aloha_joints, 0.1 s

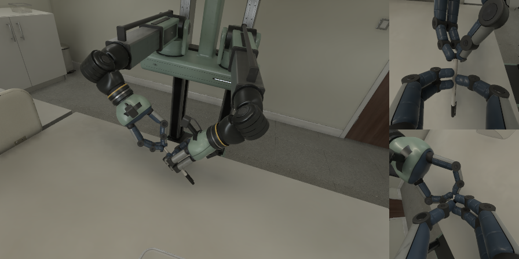R joints -8 89 231 45 -84 52, 695 89 143, 0 71 -71, 67 -52 -52, 0, tips 0 -6 145, 12 9 147, -12 1 144. L joints 11 86 245 44 -95 -10, 701 122 110, 0 -71 -71, -100 0 1, 1, tips 0 10 129, 12 -8 131, -12 -7 132. Torso joints 572. Camera 1103 271 502, -81 -19 -56, -31 94 13
[0.188, 1.497, 0.245, 0.771, -1.652, -0.181, 0.01, 0.000, 0.010, 0.129, 0.012, -0.008, 0.131, -0.012, -0.007, 0.132, -0.132, 1.547, 0.231, 0.785, -1.461, 0.909, 0.00, 0.000, -0.006, 0.145, 0.012, 0.009, 0.147, -0.012, 0.001, 0.144, 0.572]

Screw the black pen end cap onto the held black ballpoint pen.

[0.189, 1.497, 0.244, 0.771, -1.652, -0.185, 0.00, 0.000, -0.003, 0.120, 0.012, 0.004, 0.124, -0.012, 0.004, 0.125, -0.134, 1.549, 0.231, 0.787, -1.463, 1.371, 0.00, 0.000, 0.008, 0.138, 0.012, -0.005, 0.141, -0.012, -0.004, 0.141, 0.572]
